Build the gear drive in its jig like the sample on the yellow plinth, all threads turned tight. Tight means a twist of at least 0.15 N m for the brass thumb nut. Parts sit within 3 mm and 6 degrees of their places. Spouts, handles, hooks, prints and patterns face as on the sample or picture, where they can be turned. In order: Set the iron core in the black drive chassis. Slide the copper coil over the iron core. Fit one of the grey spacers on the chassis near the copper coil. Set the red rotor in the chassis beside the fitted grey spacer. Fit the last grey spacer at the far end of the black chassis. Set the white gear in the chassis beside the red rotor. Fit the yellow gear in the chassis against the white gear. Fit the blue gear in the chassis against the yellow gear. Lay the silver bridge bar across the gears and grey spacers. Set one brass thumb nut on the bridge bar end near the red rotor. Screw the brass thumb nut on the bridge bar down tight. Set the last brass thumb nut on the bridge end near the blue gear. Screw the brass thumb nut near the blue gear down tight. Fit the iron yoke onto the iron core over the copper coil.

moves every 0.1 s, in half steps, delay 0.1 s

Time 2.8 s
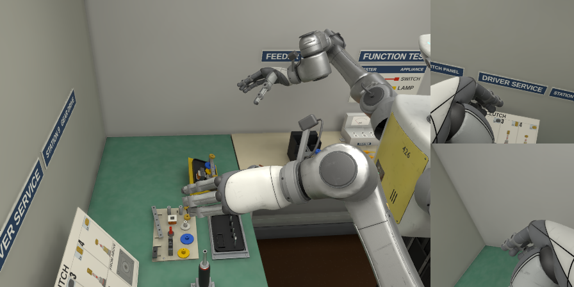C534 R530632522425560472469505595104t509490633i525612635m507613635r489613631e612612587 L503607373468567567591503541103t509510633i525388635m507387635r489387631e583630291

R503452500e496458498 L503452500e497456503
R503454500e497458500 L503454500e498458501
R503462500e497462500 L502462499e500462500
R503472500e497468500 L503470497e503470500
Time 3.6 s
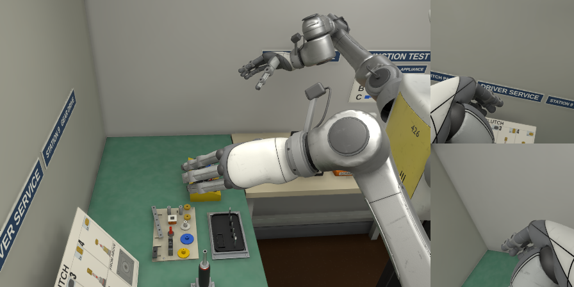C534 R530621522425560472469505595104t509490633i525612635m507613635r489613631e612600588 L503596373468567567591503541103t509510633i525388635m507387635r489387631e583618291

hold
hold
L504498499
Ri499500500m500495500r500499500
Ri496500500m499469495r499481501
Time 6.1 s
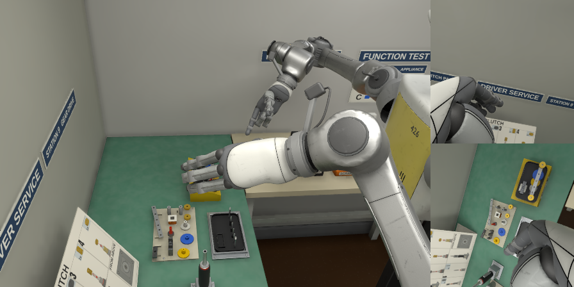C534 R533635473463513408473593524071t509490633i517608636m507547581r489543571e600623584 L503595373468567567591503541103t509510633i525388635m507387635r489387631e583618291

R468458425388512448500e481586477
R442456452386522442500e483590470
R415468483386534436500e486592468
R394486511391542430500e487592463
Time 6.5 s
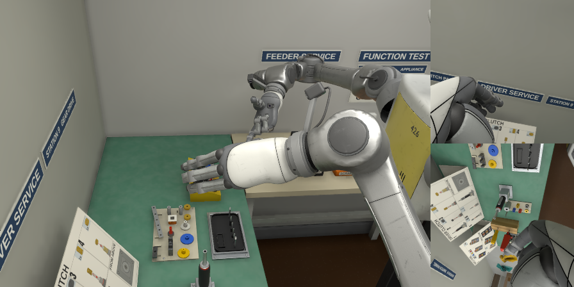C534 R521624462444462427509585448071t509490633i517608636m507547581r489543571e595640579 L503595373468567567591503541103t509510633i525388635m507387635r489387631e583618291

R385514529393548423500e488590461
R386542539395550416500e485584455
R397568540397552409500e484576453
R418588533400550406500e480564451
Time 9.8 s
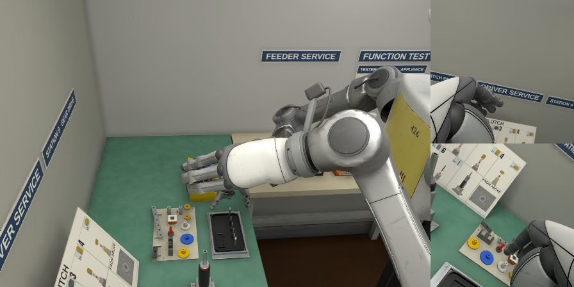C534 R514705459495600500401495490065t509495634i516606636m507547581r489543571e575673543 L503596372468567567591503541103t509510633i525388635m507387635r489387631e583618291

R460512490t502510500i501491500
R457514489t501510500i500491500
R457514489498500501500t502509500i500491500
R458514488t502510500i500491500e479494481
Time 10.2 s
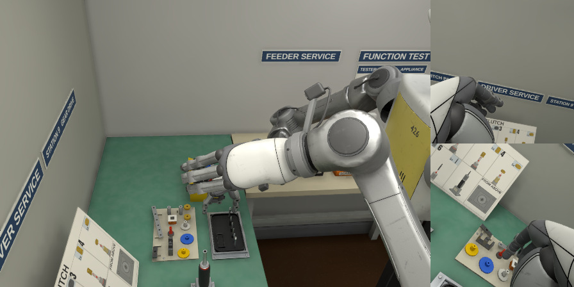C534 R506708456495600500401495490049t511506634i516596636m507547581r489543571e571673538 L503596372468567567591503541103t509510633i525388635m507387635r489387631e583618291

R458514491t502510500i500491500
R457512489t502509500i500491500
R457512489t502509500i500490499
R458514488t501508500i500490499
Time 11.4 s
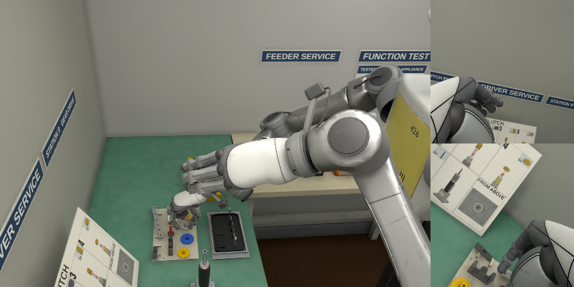C534 R476719448495600499401495490000t517538632i518562633m507547579r489543570e559669521 L503596372468567567591503541103t509510633i525388635m507387635r489387631e583618291

R458526491t499493502i499509502m500500502r500500501
R474522494m500500501
R492514499
hold
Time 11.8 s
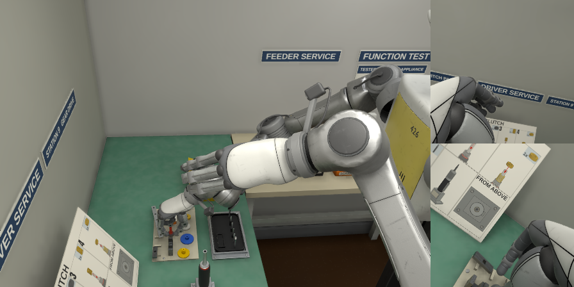C534 R470724446495600499401495490011t515532634i517570635m507547581r489543571e557669516 L503596372468567567591503541103t509510633i525388635m507387635r489387631e583618291

hold
hold
hold
R498514501
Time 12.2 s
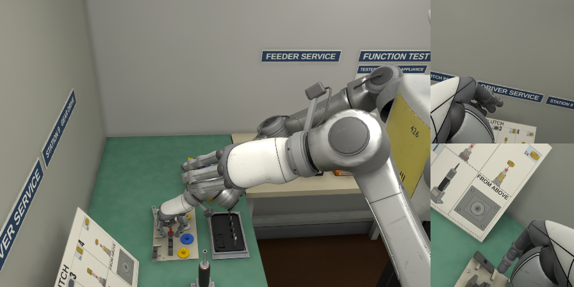C534 R470724446495600499401495490011t515531634i517570635m507547581r489543571e558669516 L503596372468567567591503541103t509510633i525388635m507387635r489387631e583618291

R497528500500502500500
R498542501
R500544500t500501500
R501536502t501504501i500497501
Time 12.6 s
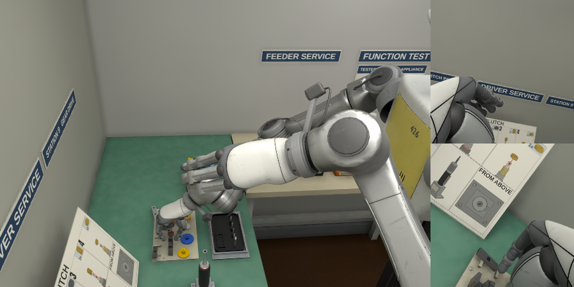C534 R469731446495600499400495491011t515531634i517570635m507547581r489543571e559672513 L503596372468567567591503541103t509510633i525388635m507387635r489387631e583618291

R503522503
R504510502t501504500i500496500
Rt501505500i500494500
Rt501505500i501494500
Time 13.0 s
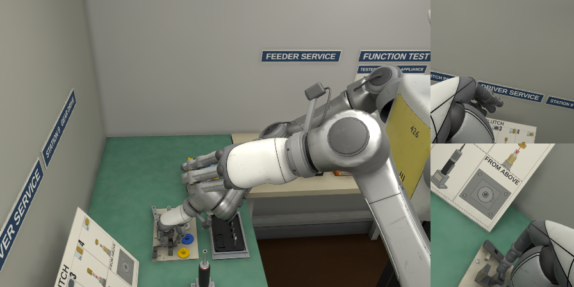C534 R469736446495600499401495491004t516536634i517566636m507547581r489543571e560674512 L503596372468567567591503541103t509510633i525388635m507387635r489387631e583618291

Ri501494500
Rt500503499i500495499
R501496502t501509497i501490496m500500498r500500498
R501492502t502516494i503484493m500500496r500500497
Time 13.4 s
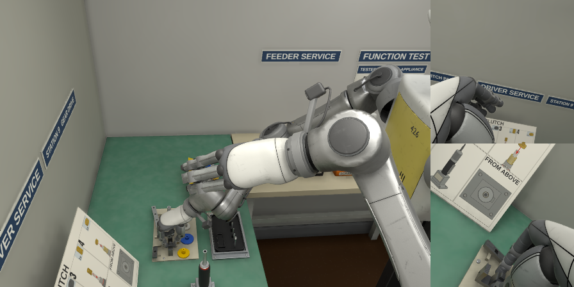C534 R469735446495600499401495491001t516537635i517563636m507547580r489543571e560674512 L503596372468567567591503541103t509510633i525388635m507387635r489387631e583618291

R501486502t502518493i503483493r500500497
R503472503t502518494m500500497r500500497
R503464503t502517494m500500497r500500497e486482509
R503468500t502517494m500500497r500500497
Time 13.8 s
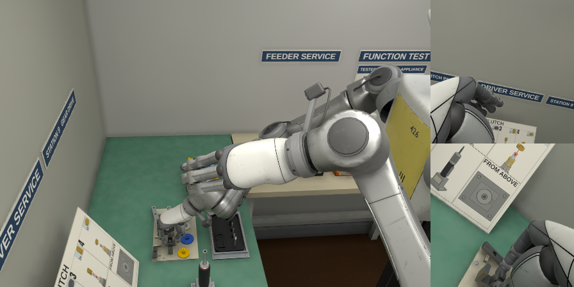C534 R469732446495600499401495491000t517538634i517562635m507547576r489543567e559672513 L503596372468567567591503541103t509510633i525388635m507387635r489387631e583618291

R501480502t502518494m500500497r500501497
R501488502t502518494m500500497r500501497
Rt502517494m500500497r500501497
Rt502517494m500500497r500501497
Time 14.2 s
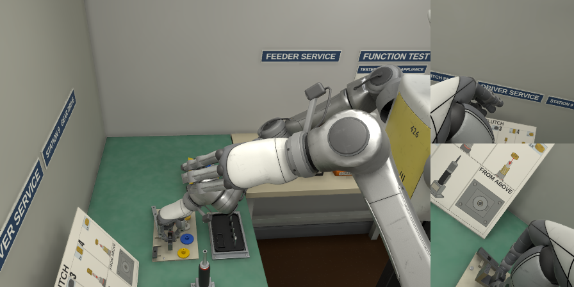C534 R469729446495600499401495491000t517538634i517562635m507548573r489544563e558671514 L503596372468567567591503541103t509510633i525388635m507387635r489387631e583618291

Rt502517494m500500497
Rt502517494m500500497r500501499
R503486500t502517494m500501497r500502499
R507472502t502517494
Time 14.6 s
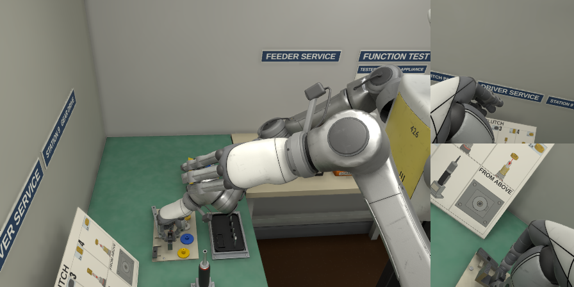C534 R469729446495600499401495491000t517538634i517562635m507548569r489545561e558670514 L503596372468567567591503541103t509510633i525388635m507387635r489387631e583618291

R524456506t502517494
R547448513t502517494
R574458519t502518494
R592476522500500497500t502518494e531512552
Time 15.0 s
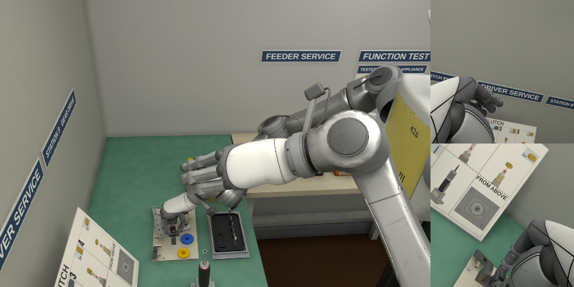C534 R475720447494600499401494491001t517538634i517562635m507549567r489547560e561671522 L503596372468567567591503541103t509510633i525388635m507387635r489387631e583618291

R603492523t502517494e538516551
R604496524t502517494e543520550
R604502524500500497500t502517494e546524545
R600510523t502517494e548524538
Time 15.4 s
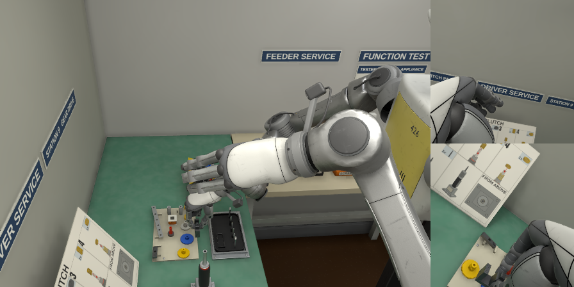C534 R499718452495600499400495492001t517538634i517562635m507549567r489547560e570675533 L503596372468567567591503541103t509510633i525388635m507387635r489387631e583618291

R581530518500500497500t502517494e546524527
R557550515t502517494e540526513
R531554508500500497500t502517494e528522502
R511546504t502517494e515514496
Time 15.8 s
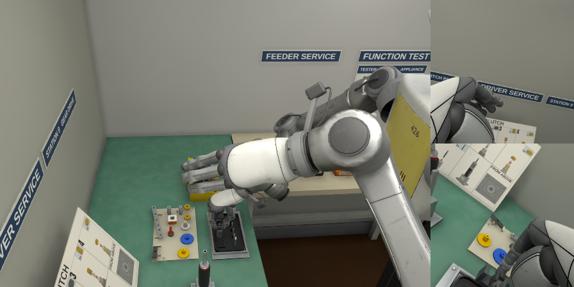C534 R511727455496600499400496492001t517538634i517562635m507549567r489547560e579680537 L503596372468567567591503541103t509510633i525388635m507387635r489387631e583618291

R503528500t502518494
R501512502t502518494
Rt502517494
Rt502517494
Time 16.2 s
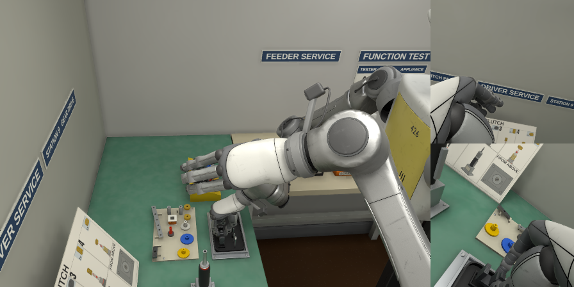C534 R511731455497600499400497492001t517539634i517562635m507549567r489547560e580681537 L503596372468567567591503541103t509510633i525388635m507387635r489387631e583618291

Rt502517494
Rt502518494
Rt502518494
R501500502t502518494
R501502502t502517494
R504504502t502517494
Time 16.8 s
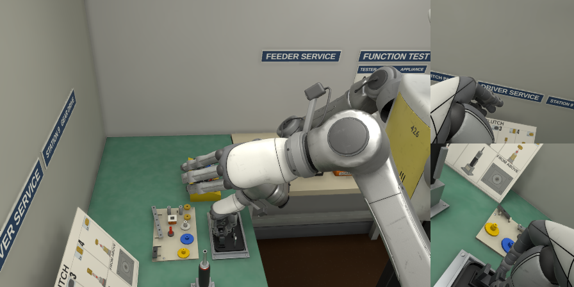C534 R511731455497600499400497492001t517539634i517562635m507549567r489547560e580681536 L503596372468567567591503541103t509510633i525388635m507387635r489387631e583618291

R504504502t502518494
R501506502t502518494
R501506502t502518494
R503506500t502518494
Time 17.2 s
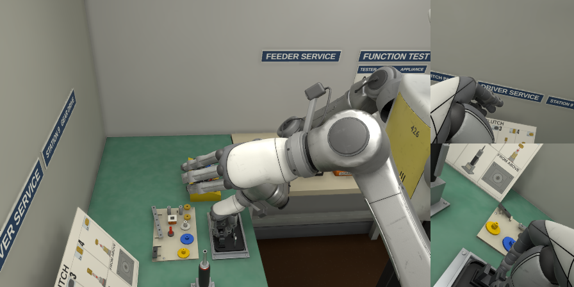C534 R511733455497600499400497492001t517539634i517562635m507549567r489547560e580682536 L503596372468567567591503541103t509510633i525388635m507387635r489387631e583618291

R504506502t502517494
R503504503t502518494
R501502502t502518494
R501500502t502518494
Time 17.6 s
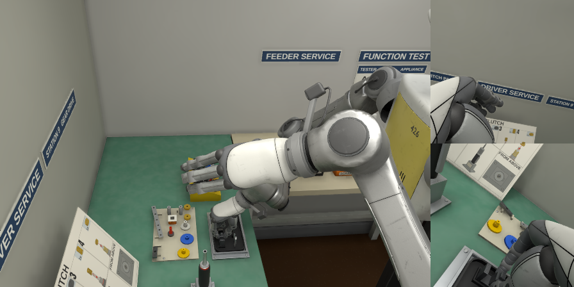C534 R511734455497600499400497492001t517539634i517562635m507549567r489547560e581682536 L503596372468567567591503541103t509510633i525388635m507387635r489387631e583618291

Rt502518494
Rt502517494
Rt502518494
R501500502t501513496i502487496
Rt501505499i501496499
Rt500499500i500501500
hold
Rt500499500
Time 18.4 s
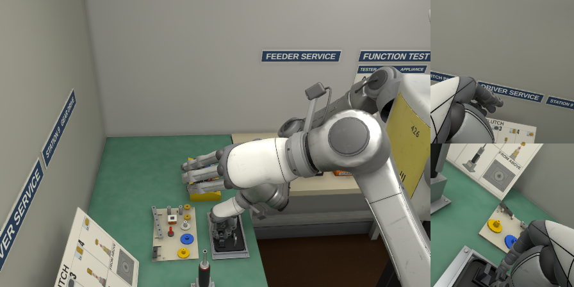C534 R511734455497600499400497492004t516536635i517564636m507549567r489547560e581683536 L503596372468567567591503541103t509510633i525388635m507387635r489387631e583618291

Ri500501500
Rt500497500i500503500
Rt499495499i499506499m500499503r500499503
Ri499504500m500499505r500497506
Rm500499509r500497507
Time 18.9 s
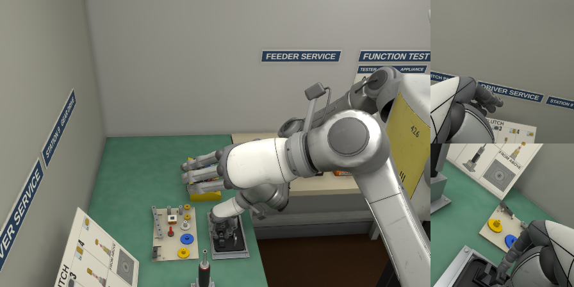C534 R511735455497600499400497492009t516532634i517569635m507548570r489545563e581683536 L503596372468567567591503541103t509510633i525388635m507387635r489387631e583618291

R501496502t500499500m500500505r500498507
R501486502m500501504r500499505
R500470503t500498501i500502500m500500502
R494448505t499495501i500505500m499500502r500500502
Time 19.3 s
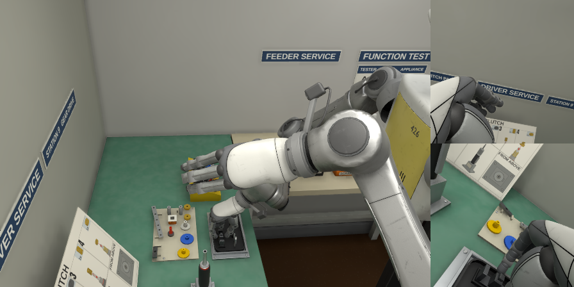C534 R511732455497600499400497492011t515531634i516570636m507548576r489543570e580682536 L503596372468567567591503541103t509510633i525388635m507387635r489387631e583618291

R482432513t499492500i500508500m499500502e469468513
R448444528m500500502e460458515
R418470543m500500502e461456512
R404488550
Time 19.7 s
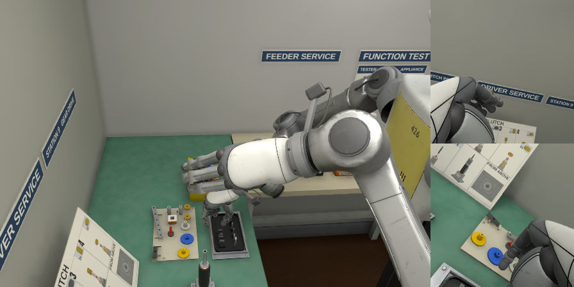C534 R501722460497600499400497492023t514523634i516577636m507548579r489543571e574675539 L503596372468567567591503541103t509510633i525388635m507387635r489387631e583618291

R399494554m500500501
R400500553500498500500
R402502551
R408510546e466472484
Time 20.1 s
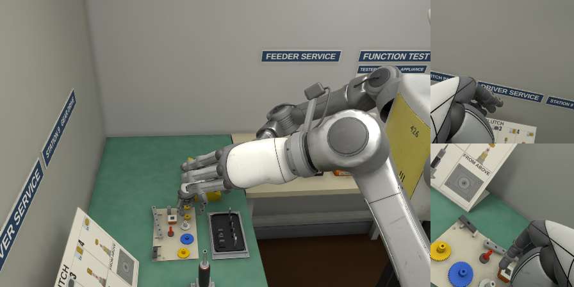C534 R480722471498600500400498491023t514523634i516578636m507547580r489543571e567668539 L503596372468567567591503541103t509510633i525388635m507387635r489387631e583618291

R420520541e469480479
R449538527
R482546513
R498538504
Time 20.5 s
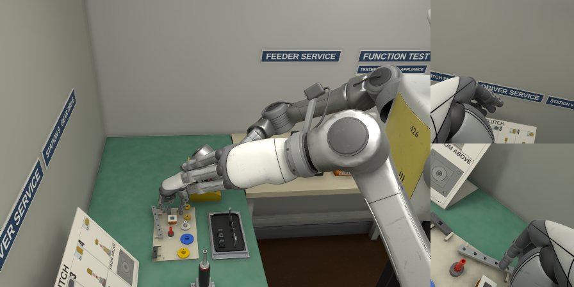C534 R468729476498600499400498491023t514523634i516578636m507547580r489543571e563666535 L503596372468567567591503541103t509510633i525388635m507387635r489387631e583618291

R504520502
hold
R504502502
R501500502
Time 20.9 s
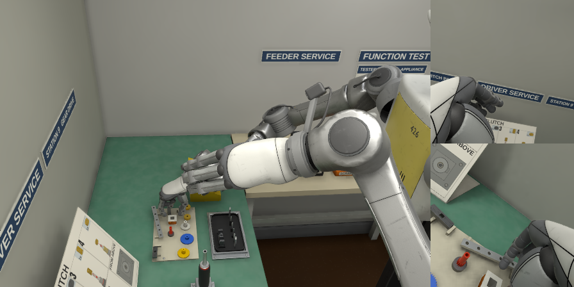C534 R468731476498600499400498491023t514523634i516578636m507547580r489543571e564668534 L503596372468567567591503541103t509510633i525388635m507387635r489387631e583618291

hold
hold
R501506502
R503514503
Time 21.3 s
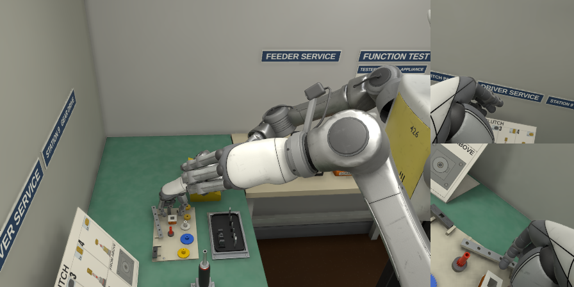C534 R468733476498600499400498491023t514523634i516578636m507547580r489543571e564668534 L503596372468567567591503541103t509510633i525388635m507387635r489387631e583618291

R503520503
R503522500501498502500t500502500i500497500
R503518500t501505500i500494499
R503512500500500500500t501508500i500491499
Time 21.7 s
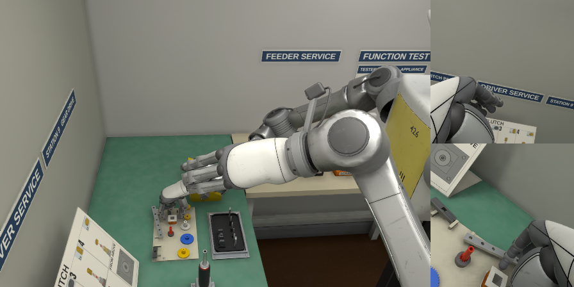C534 R468737477497600500401497490020t514525634i517575636m507547580r489543571e565670532 L503596372468567567591503541103t509510633i525388635m507387635r489387631e583618291

R501504502t502510500i500495500
Rt500502500i499499500
R503500503t500503499i501495499r500500499
Rt500509497i502487496m500500497r500500497
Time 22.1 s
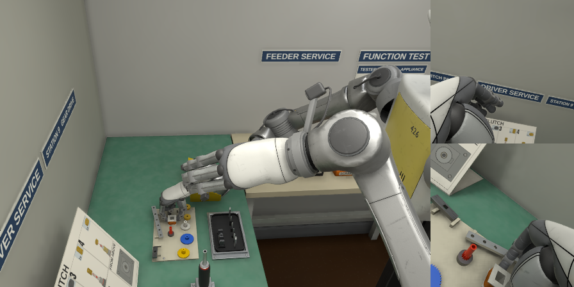C534 R468737477497600500401497490015t515529634i516573635m507547580r489543571e565670532 L503596372468567567591503541103t509510633i525388635m507387635r489387631e583618291

Rt501515496i503483495
R501498502t501515496m500500497r500500497
R501492502t501516496i502484496m500500497r500500497
R501486502t501516496m500500497r500500497
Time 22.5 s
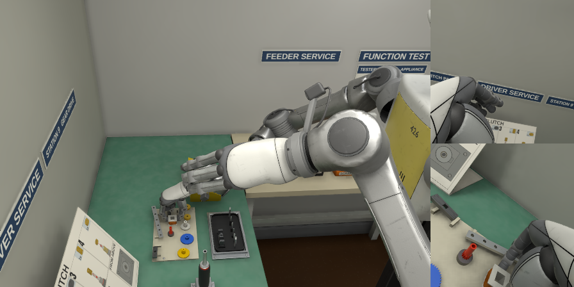C534 R468737477498600500401498490013t515529634i517570635m507548575r489543567e565670532 L503596372468567567591503541103t509510633i525388635m507387635r489387631e583618291

R501474502t501516496m500500497r500500497
R504464502t501517495m500500497r500501497
R503468500t501517495m500500497r500501497
R503480500t501517495m500500497r500501497
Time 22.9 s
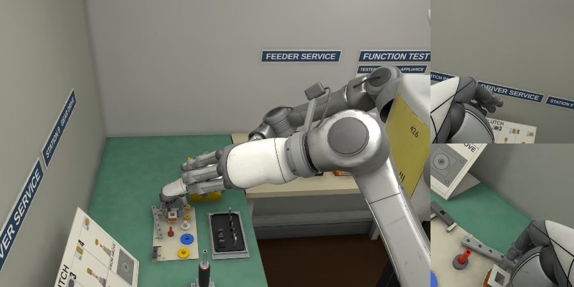C534 R468731476497600500401497490013t515530634i517570635m507548572r489544563e564668534 L503596372468567567591503541103t509510633i525388635m507387635r489387631e583618291

R501490502t501516496m500500497
Rt501516496m500500497r500501498
Rt501516496m500501498
Rt501516496r500502499
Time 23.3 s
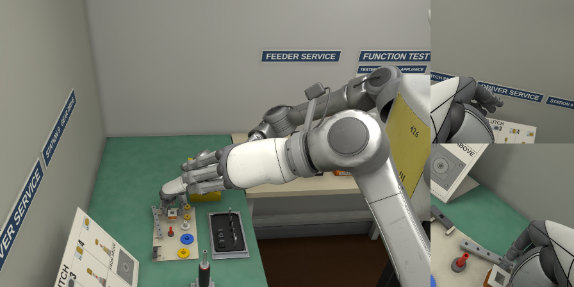C534 R468731477498600500401498490013t515530634i517570635m507548568r489545561e564668534 L503596372468567567591503541103t509510633i525388635m507387635r489387631e583618291

R501496502t501516496m500501499
R501484502t501516496e493488504
R507468499t501516496e492482509
R531452490t501516496e501486520
R557448475t501516496e512496524
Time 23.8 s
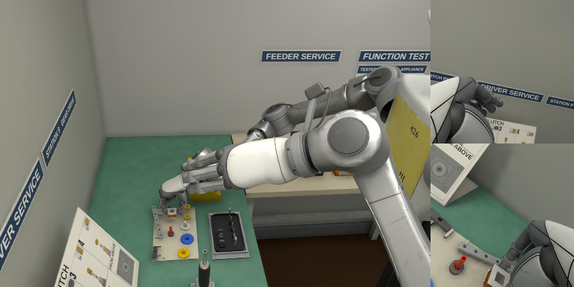C534 R469727476497600500401497490014t515530634i517570635m507549568r489547560e564666537 L503596372468567567591503541103t509510633i525388635m507387635r489387631e583618291

R584462463t501516496e522510520
R599480453498502501500t501516496e529524512
R606494449t501516496
R606500449t501516495
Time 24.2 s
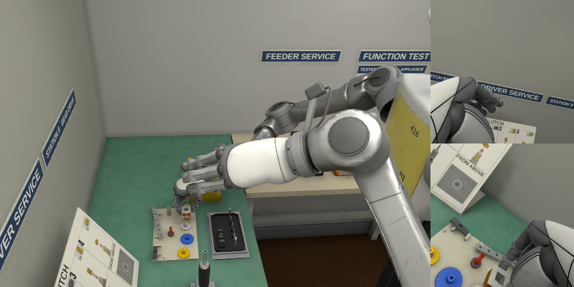C534 R486720468496600499400496491014t515530634i517570635m507549568r489547560e570670541 L503596372468567567591503541103t509510633i525388635m507387635r489387631e583618291

R605504451t501516495
R599508453499500498500t501516496e529534488
R578516463t501516496e524530488
R552524477t501516496e518524487
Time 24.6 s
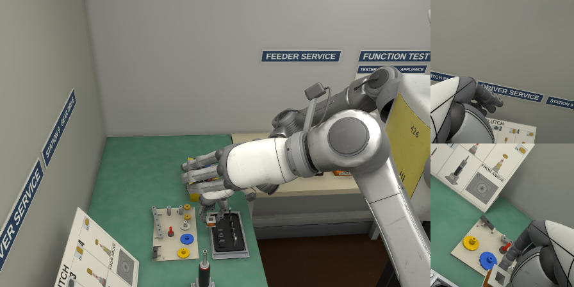C534 R506721457496600499400496491014t515530634i517570635m507549568r489547560e577677539 L503596372468567567591503541103t509510633i525388635m507387635r489387631e583618291

R526522491t501516496e511516491
R510514497t501516496e503506495
R503506500t501516496
Rt501516496
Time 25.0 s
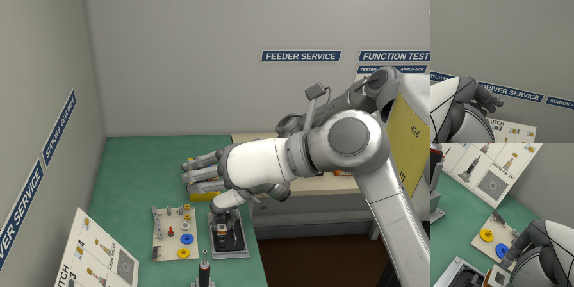C534 R511725455496600499400496491014t515530634i517570635m507549568r489547560e578680538 L503596372468567567591503541103t509510633i525388635m507387635r489387631e583618291

Rt501516496
Rt501516496
Rt501516496
R501500502500502500500t501516496
Rt501516496
R503502500t501516496
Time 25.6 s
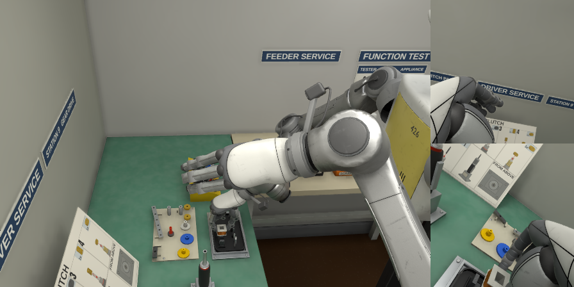C534 R511725455497600499400497492014t515530634i517570635m507549568r489547560e578680537 L503596372468567567591503541103t509510633i525388635m507387635r489387631e583618291

R504504502t501516496
R504506502t501516496
R501506502t501516496
R501506502t501516496
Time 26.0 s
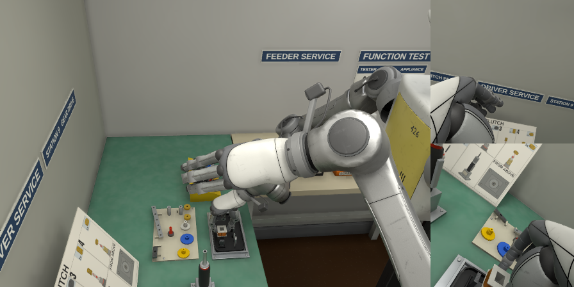C534 R511727455497600499400496492014t515530634i517570635m507549568r489547560e579680537 L503596372468567567591503541103t509510633i525388635m507387635r489387631e583618291

R501506502t501516496
R503508503t501516496
R503510503t502516496
R501512502t502516496
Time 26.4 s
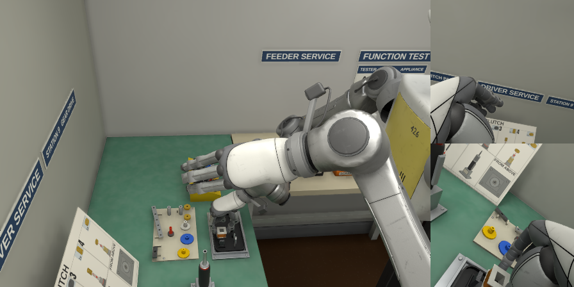C534 R511729455497600499400497492014t515530634i517570635m507549568r489547560e580681537 L503596372468567567591503541103t509510633i525388635m507387635r489387631e583618291

R501508502t502516496i502484495
R501504502t502516496
Rt501516496
Rt501516496
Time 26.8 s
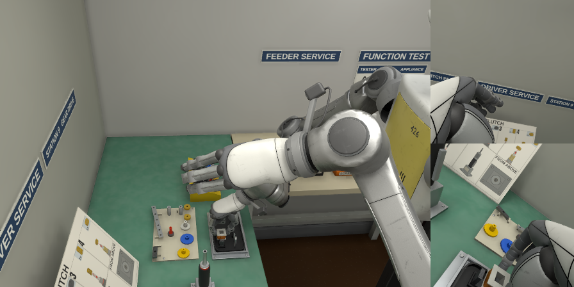C534 R511730455497600499400497492014t515529634i517570635m507549568r489547560e580682537 L503596372468567567591503541103t509510633i525388635m507387635r489387631e583618291

Rt501516496
R503500500t501516495
R503508500t501516495
R503516503t501516496
R503516503t501516496
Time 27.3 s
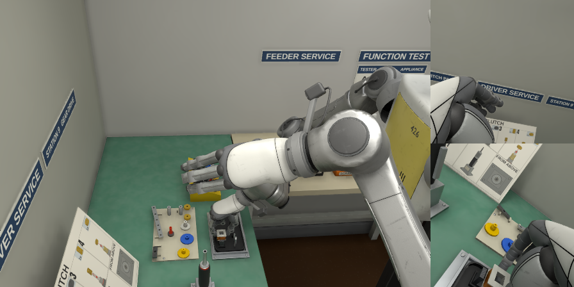C534 R511732455497600499400496492014t515529634i517570635m507549568r489547560e581682536 L503596372468567567591503541103t509510633i525388635m507387635r489387631e583618291

R503512500t501512497i502488496
R503506500t500504499i500496499
R501502502t500500499i500501500
Rt500499500
